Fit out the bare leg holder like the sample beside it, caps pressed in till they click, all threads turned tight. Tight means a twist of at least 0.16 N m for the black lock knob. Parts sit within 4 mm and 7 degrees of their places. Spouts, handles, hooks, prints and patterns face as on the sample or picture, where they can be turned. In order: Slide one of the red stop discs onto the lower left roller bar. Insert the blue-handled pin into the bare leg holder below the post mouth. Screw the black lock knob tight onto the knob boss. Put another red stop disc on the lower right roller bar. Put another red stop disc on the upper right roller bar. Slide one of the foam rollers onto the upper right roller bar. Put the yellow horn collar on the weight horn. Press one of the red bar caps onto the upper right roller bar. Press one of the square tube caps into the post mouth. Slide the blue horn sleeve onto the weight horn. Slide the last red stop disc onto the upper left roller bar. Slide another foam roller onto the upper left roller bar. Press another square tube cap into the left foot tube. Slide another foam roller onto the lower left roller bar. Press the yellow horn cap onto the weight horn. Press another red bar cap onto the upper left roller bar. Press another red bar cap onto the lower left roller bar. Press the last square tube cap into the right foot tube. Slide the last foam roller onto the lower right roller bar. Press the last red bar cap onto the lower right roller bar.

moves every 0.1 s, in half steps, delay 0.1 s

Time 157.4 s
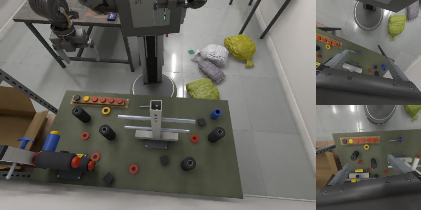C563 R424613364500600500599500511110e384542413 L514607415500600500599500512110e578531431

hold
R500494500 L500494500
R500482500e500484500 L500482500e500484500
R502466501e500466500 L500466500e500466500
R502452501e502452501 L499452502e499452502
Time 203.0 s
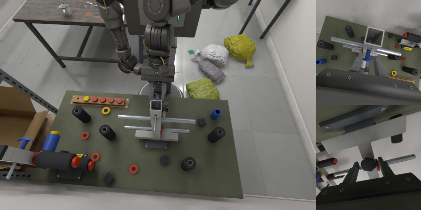C563 R501688321493500400600507493055e454677419 L501619321497587451400500506032e557532360

R499498502509500616500e502500501
R500498500508500618500e504500502
R500502500509502616500e504500502
R500500500509500616500e502500501
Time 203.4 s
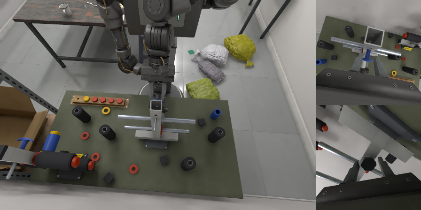C563 R501687321493500400564576496055e453677419 L501619321497587451400500506032e557532360

R500500500510500614500
R499500502509500616500e501500503
R499500502508500618500e503502503
R499500502509500616500e503502503
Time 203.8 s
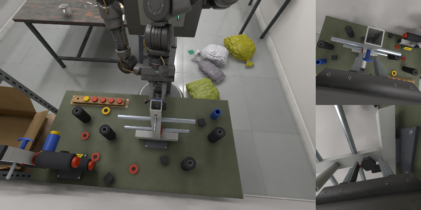C563 R501687321493500400489599501055e453676419 L501619321497587451400500506032e557531360

R502498501510500614500e502500501
R500500500510500614500
R500500500508500607500
R498500499507500589500
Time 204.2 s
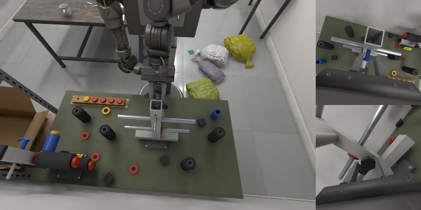C563 R501687322493501400421561506055e453677419 L501619321497587451400500506032e557532360

R500500500505500562500
hold
R500500500501500509500
hold
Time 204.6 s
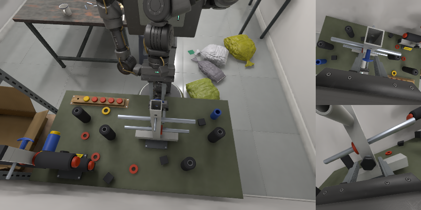C563 R501687321493500400402519507055e452676416 L501619321497587451400500506032e557532360

hold
R499500502498500499460
R499500502498500499460
R500500500500500500460
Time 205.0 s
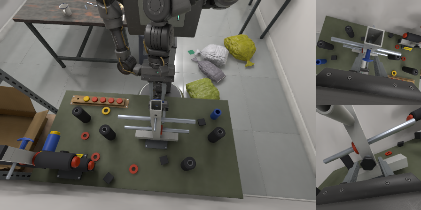C563 R501688322493500400402518507050e452676416 L501619321497587451400500506032e557532360

R500500500501500498460
R498500499501500498490
R498500499500500500490
R498500499502500496490
R498500499500500474500
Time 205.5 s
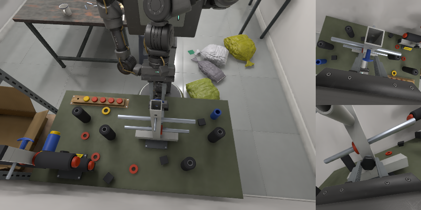C563 R501687322493500400402519507038e452676416 L501619321497587451400500506032e557532360

R498500499497500445500
R498500499493500415500
R498500499493500396500
R498500499492500387500
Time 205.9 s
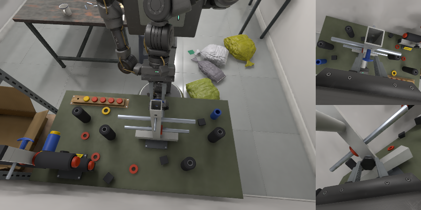C563 R501687322493500400414550506038e453676419 L501619321497587451400500506032e557532360

R498500499492500382500
R498500499492500382500
R498500499491500384500
R498500499492500382500e515504528
